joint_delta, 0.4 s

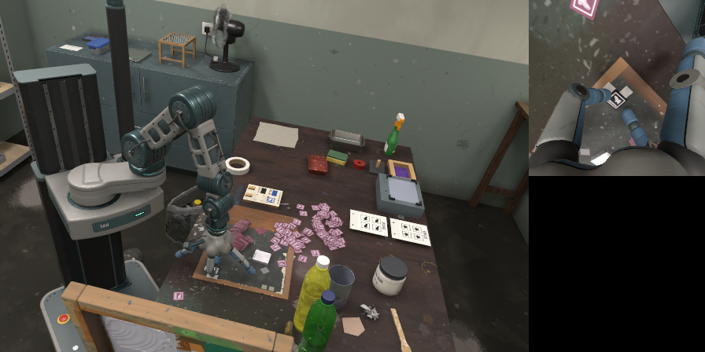R joints -71 52 36 131 0 13 -111, 382 251 18, 1 0 -100, -65 76 0, 32, tips 0 -26 157, 124 0 138, 0 26 157, -124 0 138. Torso joints 591. Camera 1109 -253 1006, -61 56 -57, 61 78 12

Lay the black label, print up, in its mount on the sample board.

R500500502499499499500491t500504500i500500501m500496500r500500500
